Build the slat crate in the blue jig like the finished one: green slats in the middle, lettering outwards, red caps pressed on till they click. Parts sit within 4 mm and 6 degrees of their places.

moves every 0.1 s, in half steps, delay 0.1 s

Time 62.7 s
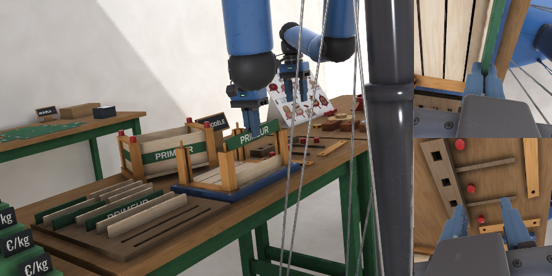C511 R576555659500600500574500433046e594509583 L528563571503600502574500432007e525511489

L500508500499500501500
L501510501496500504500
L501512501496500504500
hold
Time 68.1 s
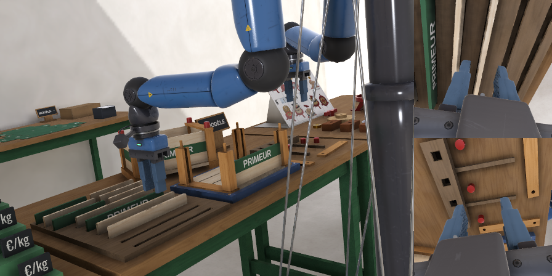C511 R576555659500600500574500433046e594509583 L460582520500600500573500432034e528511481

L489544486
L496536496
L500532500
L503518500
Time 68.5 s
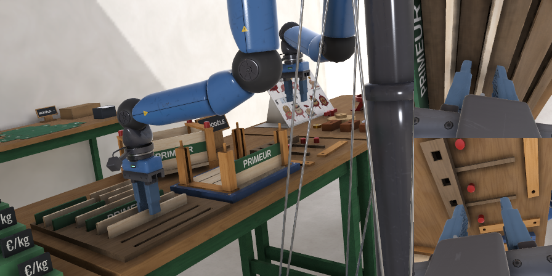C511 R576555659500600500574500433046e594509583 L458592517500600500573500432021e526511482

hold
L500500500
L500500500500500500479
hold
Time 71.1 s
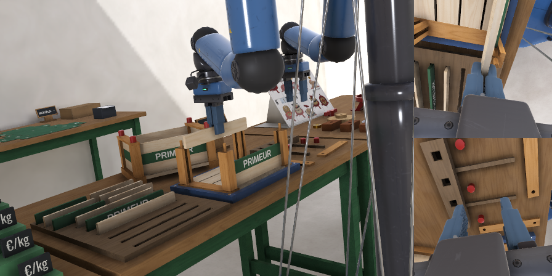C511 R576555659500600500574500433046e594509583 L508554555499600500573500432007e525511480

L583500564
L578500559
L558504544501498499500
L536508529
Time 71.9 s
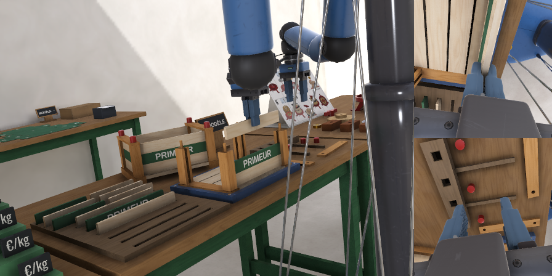C511 R576555659500600500574500433046e594509583 L529556571500600500574500432007e525511492

L500508500
L501512501503500497500
L500514500
L499516499501500499500
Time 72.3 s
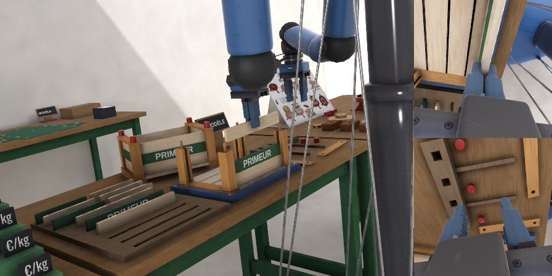C511 R576555659500600500574500433046e594509583 L529558571502600501574500432007e525511491

L500516500501500499500
L500516500
L500514500503500500500
L500510497
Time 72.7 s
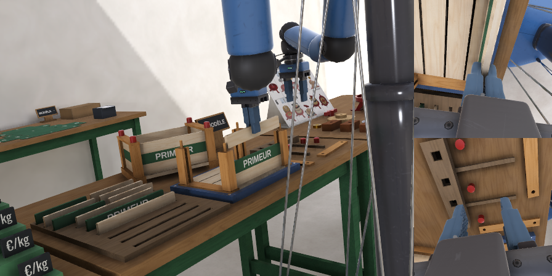C511 R576555659500600500574500433046e594509583 L529561571503600502574500432007e525511490

L499506496
hold
L497502497
L499504499499500501500
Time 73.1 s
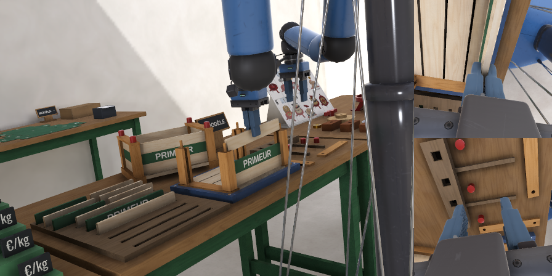C511 R576555659500600500574500433046e594509583 L529563571502600503574500432007e525511489

L500508500497500503500
L501510501496500504500
L501512501
L501508501499500501500
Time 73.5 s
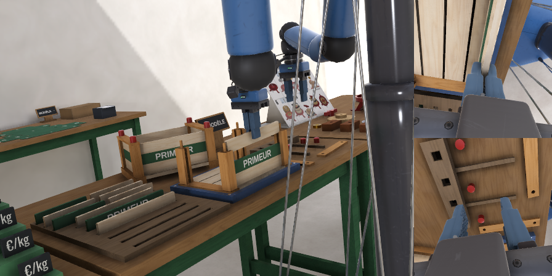C511 R576555659500600500574500433046e594509583 L528565571500600501574500432007e525511490

hold
hold
hold
L500514500
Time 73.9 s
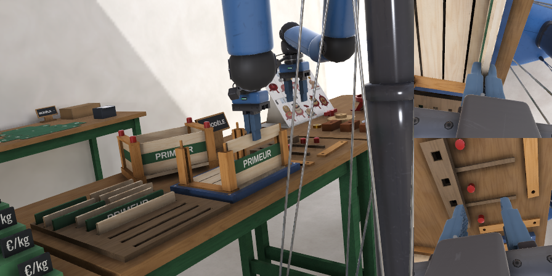C511 R576555659500600500574500433046e594509583 L529566571500600500574500432007e525511491

L500526500
L500526500
L500520500
L501510499
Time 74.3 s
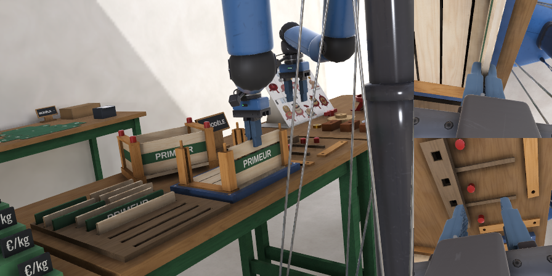C511 R576555659500600500574500433046e594509583 L529571571500600500574500432007e525511491

hold
L500500500
hold
L500500500499500499527
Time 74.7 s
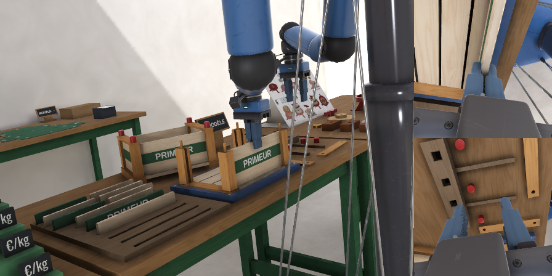C511 R576555659500600500574500433046e594509583 L529571571500600500574500432007e525511491

hold
L500500500500500500500
hold
hold
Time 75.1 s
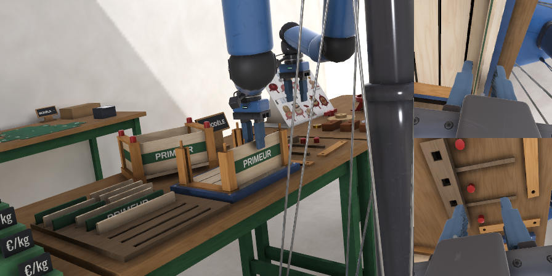C511 R576555659500600500574500433046e594509583 L529572571500600500574500432034e525511491

hold
L500496500
L500476500
L494454494
L473450465
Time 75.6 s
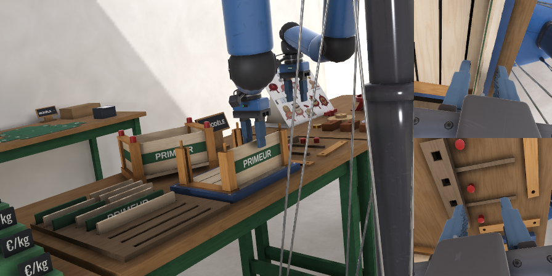C511 R576555659500600500574500433046e594509583 L529568571500600500574500432034e525511490

L449454438
L437456422
L433460421
L424470426
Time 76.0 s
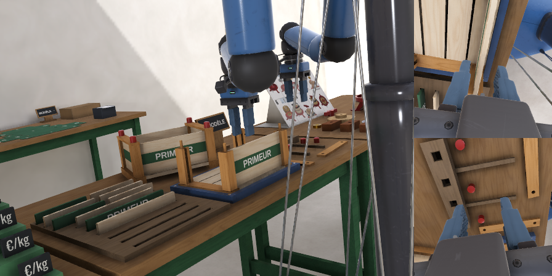C511 R576555659500600500574500433046e594509583 L517557557500600500574500432034e526511477

L415484434
L408502444
L402516455
L400532465
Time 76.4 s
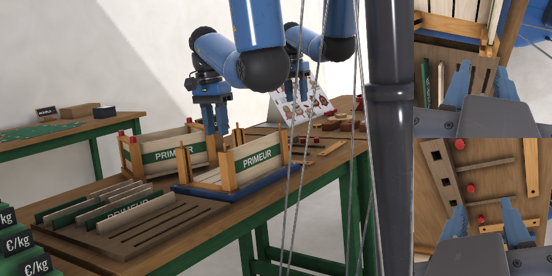C511 R576555659500600500574500433046e594509583 L498555544501600500574500432034e530511472

L400542471
L400548473
L402548475
L404546475500502503500
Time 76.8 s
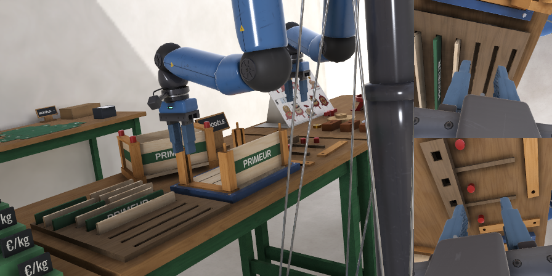C511 R576555659500600500574500433046e594509583 L476564538501600500574499432034e528511479

L411542477
L431532483
L454522489
L478512494
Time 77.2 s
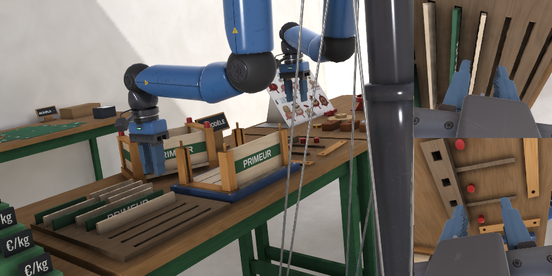C511 R576555659500600500574500433046e594509583 L459572533500600500573500432034e522511485

hold
hold
hold
L489518488
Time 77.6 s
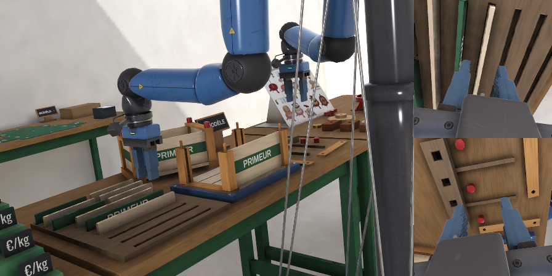C511 R576555659500600500574500433046e594509583 L458573533500600500573500432034e522511485

L477536475
L468548467
L466554464500500500487
L475550474
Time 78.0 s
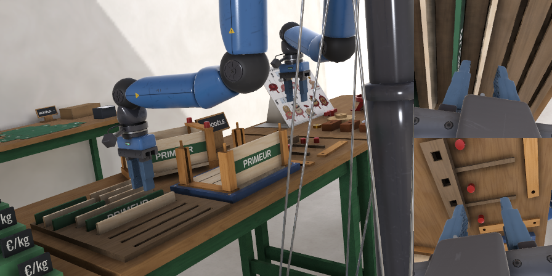C511 R576555659500600500574500433046e594509583 L452582527500600500573500432034e519511486

L490544487
L497538494
L499532499
L500518500
